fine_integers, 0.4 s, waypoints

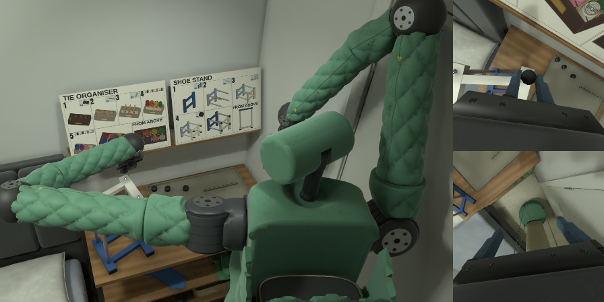R 444 -15 581, 0 0 -100, 0 -100 0, 110. L 664 571 346, 36 25 -90, 58 -82 0, 29. Base. Camera -689 285 1579, 77 -7 -64, -3 -100 7
44429,-1479,58050,31399,5,-42,11000,66404,57137,34584,-27988,-8881,-6406,2897,0,0,0

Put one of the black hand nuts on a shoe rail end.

44394,-1481,58063,31402,5,-51,11000,66443,57131,33535,-28098,-8972,-6458,0,0,-3,0
